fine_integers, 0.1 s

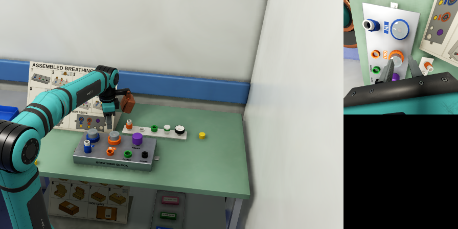R 529 -235 934, 0 0 -100, 99 12 0, 38. Base. Camera -713 -251 1845, 80 -17 -57, -16 -98 5
52921,-23517,93365,-20873,-23430,-25,3756,0,0,0

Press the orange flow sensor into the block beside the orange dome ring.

57566,-28796,91721,-20075,-24182,71,3756,-5,-7,-1
